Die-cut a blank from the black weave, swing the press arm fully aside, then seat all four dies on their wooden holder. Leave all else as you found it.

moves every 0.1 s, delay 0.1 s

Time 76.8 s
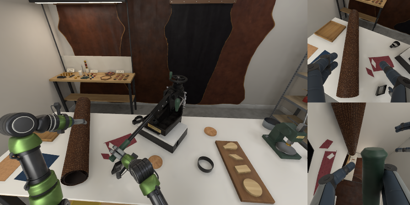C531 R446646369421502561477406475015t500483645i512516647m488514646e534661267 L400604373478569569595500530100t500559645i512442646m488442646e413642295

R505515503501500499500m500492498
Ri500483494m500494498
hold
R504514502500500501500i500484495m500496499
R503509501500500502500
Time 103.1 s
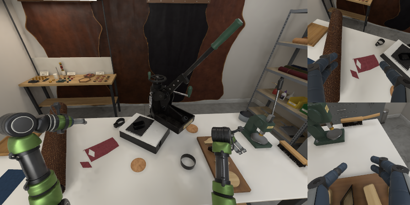C531 R619647376574567498498499400055t500464645i512536647m488536646e562654286 L400604373479570569596500530100t500559645i512442646m488442646e413642293

B509470424
B509469421
B509469421
B509470423
B508472428
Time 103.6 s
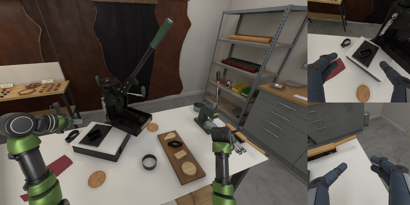C531 R618648376574567498498499400055t500464645i512536647m488536646e561654286 L400604372479570569595500530100t500559645i512442646m488442646e412641293

B507475435
B506478444
B506483455
B504488467
B503493481
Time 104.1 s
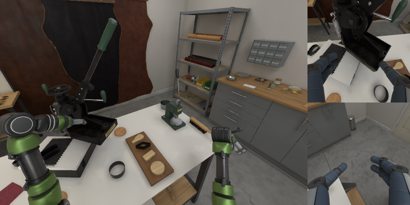C531 R618648376574567498498499400055t500464645i512536647m488536646e558654287 L399603372478569569595500530100t500559645i512442646m488442646e410642292

R497498499
hold
hold
hold
hold
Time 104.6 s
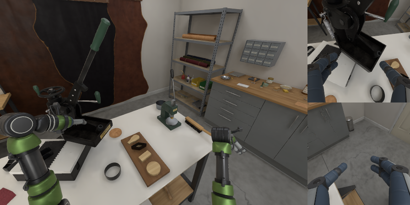C531 R618647376574567498498499400055t500464645i512536647m488536646e561654287 L400604372479569569595500530100t500559645i512442646m488442646e413642294

hold
L493506498500497500500t500503500i500497500m500497500
L483513497500493500500
L469524496501488500500
L459532496501485500500
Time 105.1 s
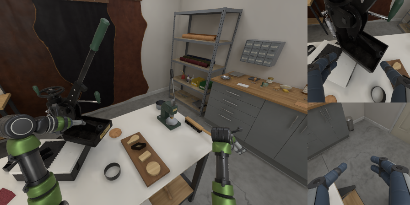C531 R618648376574567498498499400055t500464645i512536647m488536646e561654286 L397606372476569568594500533104t500561645i512440646m488440646e412642292

L452539496501482501500
L448542495501480501500
L446544495501479501500
L445545495501478501500
L445545495501478501500
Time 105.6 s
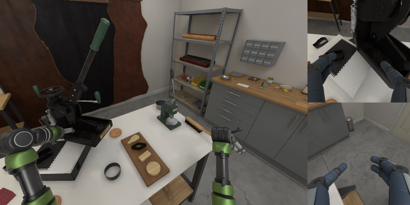C531 R618648376574567498498499400055t500464645i512536647m488536646e561654287 L377622371460569561583499556105t500562645i512440646m488440646e414649282

L445545495501478502500
L447543495501480502500
L451539495501481502500
L459532496501484501500
L469524497501488501500
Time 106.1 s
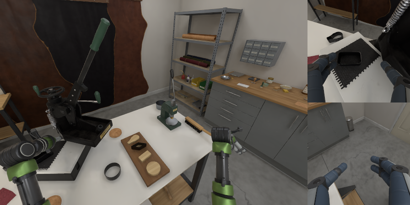C531 R618648376574567498498499400055t500464645i512536647m488536646e561654287 L356639370444568548565500576105t500562645i512440646m488440646e415654275

L481515498
L491507498500496501500
hold
L500500499500499500500
hold
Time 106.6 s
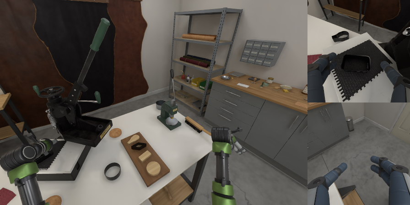C531 R618648376574567498498499400055t500464645i512536647m488536646e561654287 L349644370439567543558500582105t500562645i512440646m488440646e415655273

hold
L497505498t500495500i500505500m500505500
L494512498t500494500
L493519498500501500500t500494500i500506500m500505500
L493522499t500494500i500506500m500506500
L495522500t500494500i500506500m500506500
